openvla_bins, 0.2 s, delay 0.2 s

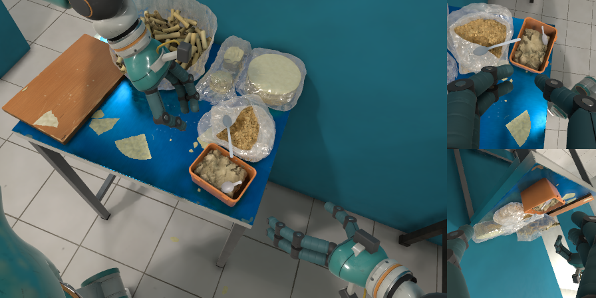R 143 123 537, -50 -36 79, -87 16 -47, 120, tips 0 -69 145, 12 68 146, -12 68 146. L -72 -66 559, 42 61 68, -27 79 -55, 26, tips 0 25 146, 12 -18 146, -12 -18 146. Camera 629, 9 -48 -87

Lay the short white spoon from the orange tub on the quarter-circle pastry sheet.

118 130 149 156 118 101 243 128 128 128 128 128 128 128 128 128 138 140 129 126 147 135 36 128 128 129 128 124 129 128 124 129
